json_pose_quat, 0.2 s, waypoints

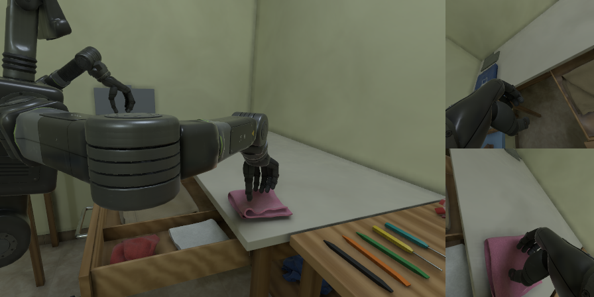R 519 -370 849, 2 1 -100, 91 41 2, 44, tips 15 17 125, 21 76 125, 3 76 125, -13 77 121, -27 79 110. L 379 270 1004, 0 0 -100, -100 9 0, 31, tips 15 -24 124, 21 -70 125, 4 -70 126, -12 -70 122, -28 -72 109. Base. Camera 52 -807 1139, 61 75 -26, 78 -62 4
{"right": {"position": [0.519, -0.370, 0.849], "rotation": [0.006, 0.543, 0.840, 0.009], "gripper": 0.044, "thumb": [0.015, 0.017, 0.125], "index": [0.021, 0.076, 0.125], "middle": [0.003, 0.076, 0.125], "ring": [-0.013, 0.077, 0.121], "little": [-0.027, 0.079, 0.110]}, "left": {"position": [0.379, 0.270, 1.004], "rotation": [0.001, -0.674, 0.739, 0.000], "gripper": 0.031, "thumb": [0.015, -0.024, 0.124], "index": [0.021, -0.070, 0.125], "middle": [0.004, -0.070, 0.126], "ring": [-0.012, -0.070, 0.122], "little": [-0.028, -0.072, 0.109]}, "base": [0.000, 0.000, 0.000]}

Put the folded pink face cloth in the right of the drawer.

{"right": {"position": [0.522, -0.367, 0.857], "rotation": [0.003, 0.495, 0.869, -0.010], "gripper": 0.045, "ring": [-0.012, 0.077, 0.121], "little": [-0.027, 0.080, 0.110]}, "left": {"position": [0.380, 0.270, 1.004], "gripper": 0.032, "thumb": [0.015, -0.023, 0.124], "index": [0.021, -0.071, 0.125]}}
